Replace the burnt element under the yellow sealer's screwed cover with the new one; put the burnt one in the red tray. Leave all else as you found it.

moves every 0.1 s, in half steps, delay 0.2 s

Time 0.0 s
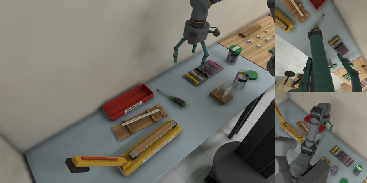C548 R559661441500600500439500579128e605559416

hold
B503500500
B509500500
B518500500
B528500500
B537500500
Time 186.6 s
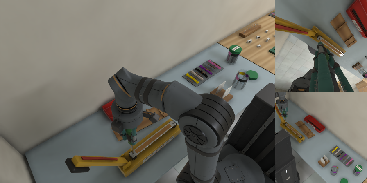C548 R488673346499600500458500591031e533588309

R502506501498616499500
R502504501500618500500
R503504499500618500500
R504504502500616500500
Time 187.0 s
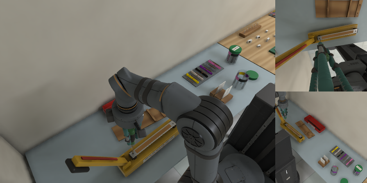C548 R488673347500600500542500591031e532589308

R502504501498616499500
R503504499500616500500
R503504499501616498500
R503504499501616498500
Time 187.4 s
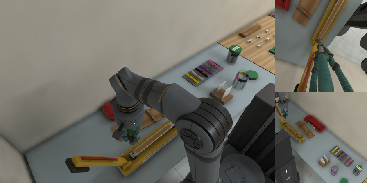C548 R489673347500600499596500526031e532589307

R501504498501616498500
R501504498500616500500
R501504498500616500500
R501504498501616498500
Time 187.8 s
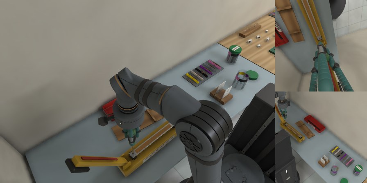C548 R489673346500600500583500444031e531590306

R500504500499616497500
R500504500500616500500
R501504498501616498500
R498504499501616498500
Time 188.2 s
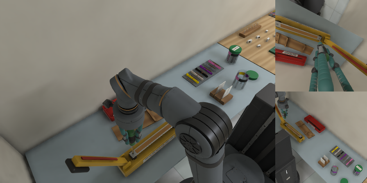C548 R489673346499600500522500402031e531590305

R498504499499616497500
R499502502498606499500
R502496501500550500500
R503490499501486498500
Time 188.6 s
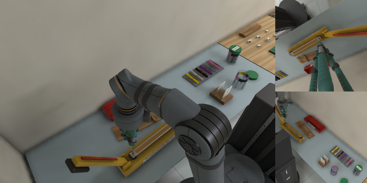C548 R489673345499600500432500427031e531591305

R503490499501432498500
R500496500501398498500
R501500503500386500500
R502500501500382500500
